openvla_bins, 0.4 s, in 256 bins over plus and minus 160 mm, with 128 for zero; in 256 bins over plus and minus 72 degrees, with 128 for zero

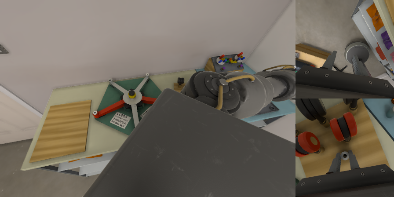R 383 -10 861, 8 28 96, 97 18 -13, 24. L -461 429 310, 0 62 79, 64 -60 48, 51. Base. Head -57 52. Camera 711, 0 -62 -79

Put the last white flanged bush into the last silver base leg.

128 88 77 128 128 128 30 128 128 128 128 128 128 118 128 128 128 128 128
